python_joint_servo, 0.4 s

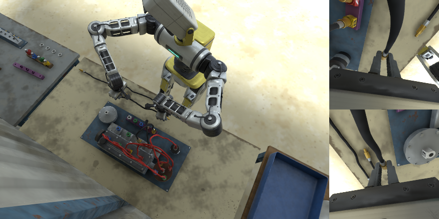R joints 94 35 -105 107 85 -83 -31, 422 -147 108, 4 -13 -99, 97 23 1, 14. L joints 102 37 -117 125 90 -77 19, 318 150 98, -7 15 -99, -92 -40 0, 14. Torso joints 463. Base. Camera 613 421 1176, -28 -27 -92, -70 71 1
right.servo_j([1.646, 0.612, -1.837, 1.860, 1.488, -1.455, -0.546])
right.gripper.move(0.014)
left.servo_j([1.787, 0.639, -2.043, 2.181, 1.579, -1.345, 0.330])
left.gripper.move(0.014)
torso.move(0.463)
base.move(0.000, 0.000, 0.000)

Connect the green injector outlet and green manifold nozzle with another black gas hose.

right.servo_j([1.617, 0.654, -1.719, 1.728, 1.683, -1.331, -0.712])
right.gripper.move(0.000)
left.servo_j([1.816, 0.794, -1.996, 2.278, 1.499, -1.165, 0.428])
left.gripper.move(0.000)
torso.move(0.462)
